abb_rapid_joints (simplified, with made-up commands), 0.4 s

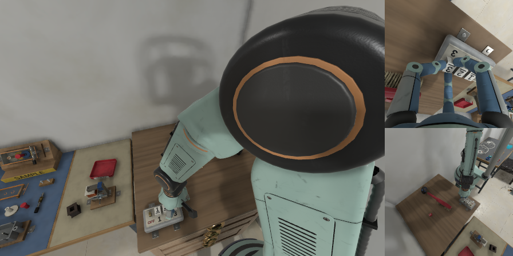R joints -32 14 139 -2 19 -55, 273 184 56, 4 7 -100, 2 100 7, 19, tips 0 -14 142, 17 8 145, -18 8 145. Torso joints 316. Base. Camera 47 184 672, 68 -23 -70, -31 -95 0
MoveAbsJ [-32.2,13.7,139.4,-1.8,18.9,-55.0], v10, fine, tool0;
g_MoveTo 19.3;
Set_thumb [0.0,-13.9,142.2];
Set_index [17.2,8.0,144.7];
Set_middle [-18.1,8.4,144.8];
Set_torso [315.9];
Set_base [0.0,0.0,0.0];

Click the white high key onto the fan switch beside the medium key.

MoveAbsJ [-32.1,15.5,139.3,-1.9,17.2,-54.9], v20, fine, tool0;
g_MoveTo 4.0;
Set_thumb [0.0,2.1,132.6];
Set_index [-12.7,-8.0,122.6];
Set_middle [13.1,-7.6,122.4];
Set_base [-0.2,0.0,0.0];
